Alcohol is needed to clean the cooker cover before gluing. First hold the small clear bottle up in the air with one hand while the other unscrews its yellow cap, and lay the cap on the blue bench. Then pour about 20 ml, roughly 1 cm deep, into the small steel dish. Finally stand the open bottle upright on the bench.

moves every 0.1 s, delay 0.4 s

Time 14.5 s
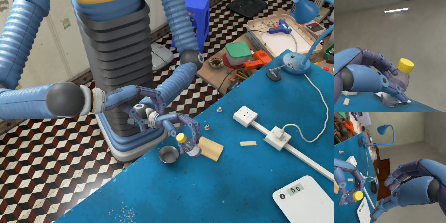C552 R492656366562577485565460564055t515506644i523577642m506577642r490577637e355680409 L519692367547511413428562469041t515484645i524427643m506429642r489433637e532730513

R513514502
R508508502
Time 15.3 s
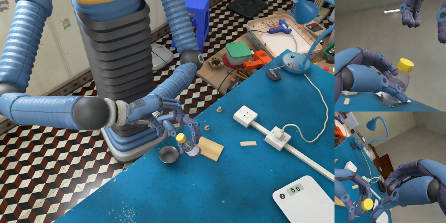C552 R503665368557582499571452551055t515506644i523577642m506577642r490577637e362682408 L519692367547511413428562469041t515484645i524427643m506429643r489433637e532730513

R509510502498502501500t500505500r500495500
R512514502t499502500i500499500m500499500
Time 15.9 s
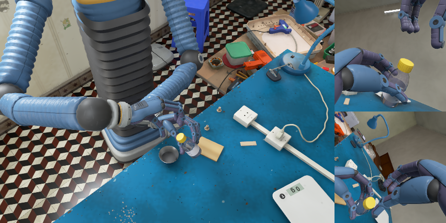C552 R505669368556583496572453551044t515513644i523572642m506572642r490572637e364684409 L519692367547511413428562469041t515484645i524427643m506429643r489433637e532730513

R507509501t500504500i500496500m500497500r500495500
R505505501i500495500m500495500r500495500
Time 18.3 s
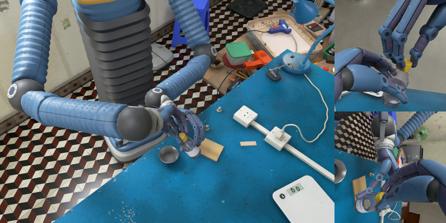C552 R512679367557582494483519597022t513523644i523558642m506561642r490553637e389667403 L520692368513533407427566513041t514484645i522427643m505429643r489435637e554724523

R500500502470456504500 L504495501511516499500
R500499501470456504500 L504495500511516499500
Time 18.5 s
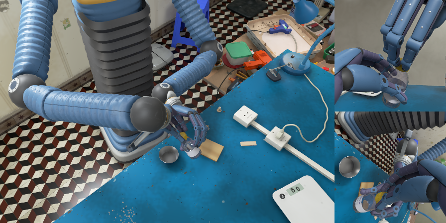C552 R513679367556583494460533585022t513523644i523558642m506561643r490553637e389654400 L520693368505539408429566524041t514484645i522427643m505429643r489435636e562720526

R500499502470456504500e490480499 L504495500511515499500
R500499502470456504500 L503495499511515499500r500501500
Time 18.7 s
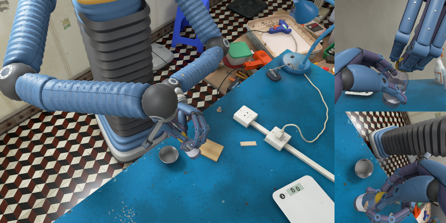C552 R513679367556583494430551551021t515523645i523558642m506561642r490553637e388643398 L520693368492547412434564540041t513484644i523427643m505429643r489435636e569715527

R499499502470456504500 L503495499511516499500
R500499502470455503500 L503495499511516499500e529447495
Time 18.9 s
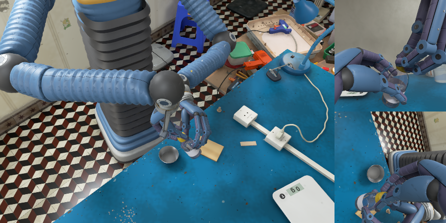C552 R512679367556583494420555524021t515523645i523558642m506561642r490553637e387637398 L520693368485552416438561549041t513484644i523427643m505429643r489434636e576708528

R500499502471455503500 L503495499511516499500e527442493
R499499502471456503500 L503495499511516499500t505477500e522439490
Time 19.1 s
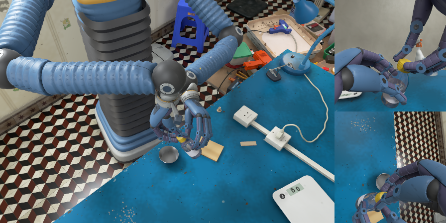C552 R513679367555583494417554484021t515523645i523558642m506561642r490553637e383633397 L520692368477559423445558561041t513484644i523427643m505429643r489434636e583699528

R499500501470456503500 L503495498511516499500e518436488
R499498501471457502500 L502495498510515499500e513432485
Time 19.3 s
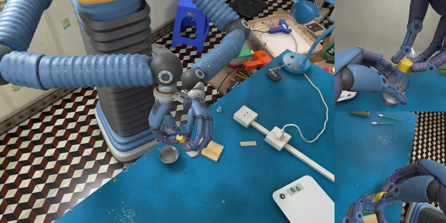C552 R512679367555583494427544448021t515523645i523558642m506561642r490553637e378630397 L521692368468565431454553571041t513484644i523427643m505429643r489434637e589688527

R499499502473459502500 L501496499510514500500
R499499502475463502500e470511504 L502495499509513500500
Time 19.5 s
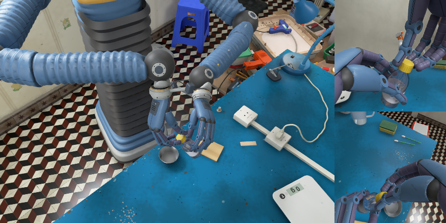C552 R513679367555584494449528419021t515523645i523558642m506561642r490553637e371628398 L521692368461571441463547580041t514484645i523427643m505429643r489434637e594676526

R499500501478467502500 L502495499508511499500e497445483
R500500501480469501500 L502496499507510499500t501478501r500501501e494471486
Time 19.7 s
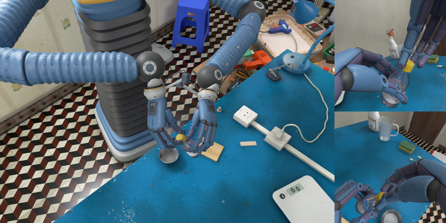C552 R513679367554584494477507403021t515523645i523558642m506561642r490553637e363628398 L521692368456575451474541587041t515484645i522427643m505429643r489435637e597662523

R500499502481471501500 L501497500507510499500e492492486
R500499501482473501500 L501496500507510500500
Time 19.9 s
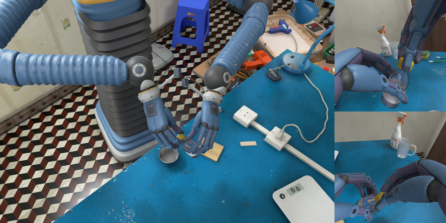C552 R513679367554584494507488401021t515523645i523558642m506561642r490553637e357629399 L521692368451578461483535592041t515484645i522427643m505429643r489435637e598647520

R500498501486478501500 L500496501505508500500
R500499501490485501500 L500497502503505500500t501477500r500499500
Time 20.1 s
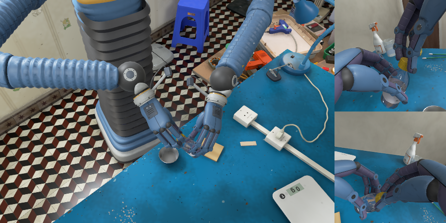C552 R512679367555584494535471411021t515523645i523558642m506561642r490553637e352630400 L522692368449581471492529595041t515484645i522427643m505429643r489435637e597640517

R499497501494492500500 L500497502502503500500
R497495502498496500500
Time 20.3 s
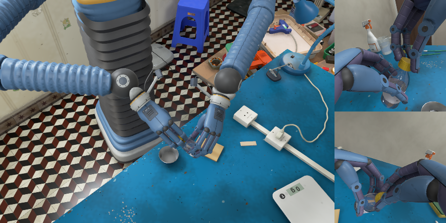C552 R512679367555583493552460424021t515523645i523558642m506561642r490553637e349629401 L522692368448583479499524597041t515484645i522427643m505429642r489435638e596640515

R497495502 Lt500478500m501508498r500502500
R499496501500500500500 L500498503
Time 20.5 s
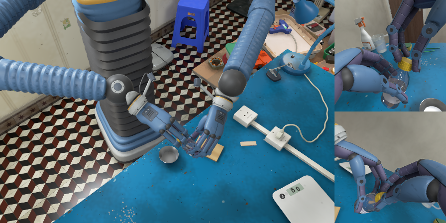C552 R512679367555583494559456432021t515523645i523558642m506561642r490553637e348627401 L522692368447583483503522598041t515484645i522427643m505429642r489435638e595641514

Rt502528498i498484494
Rt502526498m499487495 Lr501500500
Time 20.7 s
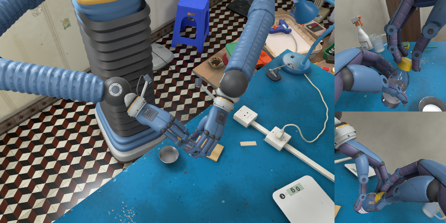C552 R512679367555583493562454437021t515523645i523558642m506561642r490553637e347626401 L522692368447584485505520598041t515484645i522427643m505429642r489434638e595642514

R500498501t502532497i497482493m499486494
R498496502t502535496i497481492
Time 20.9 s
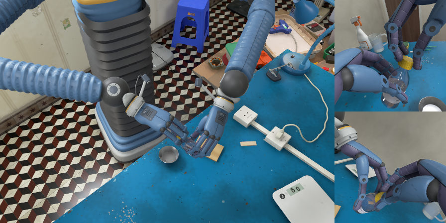C552 R511678368555583494563454437021t515523645i523558642m506561642r490553637e347626402 L522691368447584485505520598041t515484645i522427643m506429643r489434638e595642514

R496492502
R491486502
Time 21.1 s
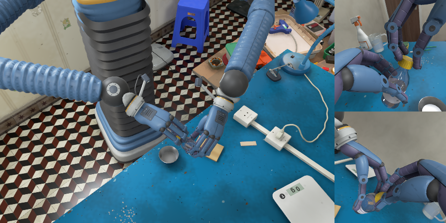C552 R512678367555583494563454437022t515523645i523558642m506561642r490553637e347626402 L522692368447584485504520598041t515484646i522427643m506429643r489435638e595642514

R487481502500500501500t503532497i497483493
R486490497501500505500t503523499i497488495m501487494 L500499502498500500500i499518495r500502499
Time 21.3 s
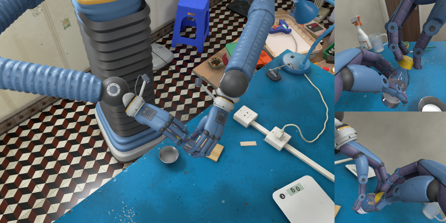C552 R512678367555583494563454437021t515523645i523558642m505561643r490553637e346625402 L522692368447584485504520598041t515484646i523427643m506429643r490434638e595642514

R486507491501501511500t504522499 L500500502497499500500
R489524486502501515500e522466499 L501504503496496500500
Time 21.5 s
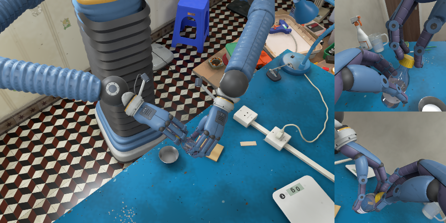C552 R510677368555583494563454437021t514524645i524557642m505561643r490553637e345624402 L522692368447584485504520598041t514484645i523427643m506429643r490434638e595642514

R492533482502501517500t503527498i497486494e529467498 L502507504494494499500
R495532484502501516500t503531498i497484494m499487494 L502508504493494499500
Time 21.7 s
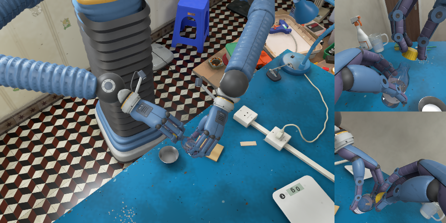C552 R506673367553585494564456437021t514524645i524557642m505561643r490553637e343619403 L522692368447583484505521598041t514484645i523427643m506429643r490434638e595642514

R495528487501501514500t503535497i497482493m499486494 L500510505492494499500
R495525489501501512500 L498510505492494499500
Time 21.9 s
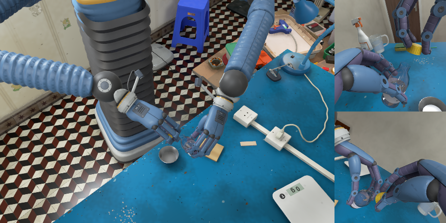C552 R504677365546589495567462436021t515523645i524557642m506561643r490553637e346612403 L522692368447583482503523597041t514484645i524427643m506429643r490434638e596642515

R495526488501501512500m500485493 L498510506491493499500
R496527487501501513500t502527498i496485494m501486494e530502495 L500513506490492499500t503478500e499564515
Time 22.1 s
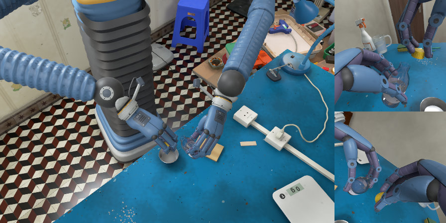C552 R501687360532595497571474435021t515523645i524557642m506561642r490553637e352606403 L523695368449582474498529596041t514484645i524427643m506429643r490434638e597639517

R497529488501501513500t502521498i496488495m501487494e526515494 L501514505489491499500e494568517
R496532489501501512500t502523498 L501514505488491499500e489569516
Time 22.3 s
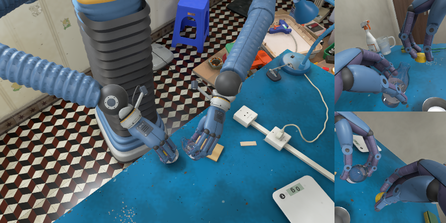C552 R500691357526597497572479434020t515524645i524557642m505561643r490553637e357604402 L523697368451581469495533594041t514484645i524427643m506429643r490434638e598643518

R496533491501501509500t502522498 L501514505488490499500e484569516
R498530495500501505500t502524499i498488495m500489495 L500512504490491499500e480566515
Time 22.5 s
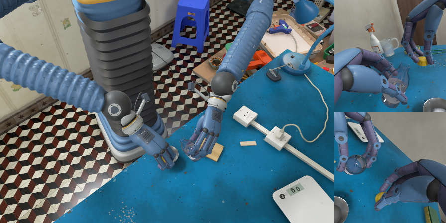C552 R498698354517599498573486433020t515524645i525557642m505561643r490553637e362604402 L522699369453579461490539591041t514484645i524427643m506429643r490434638e598656523

R499526499500500502500 L499508503492494499500
R498521501 L499505503494496499500
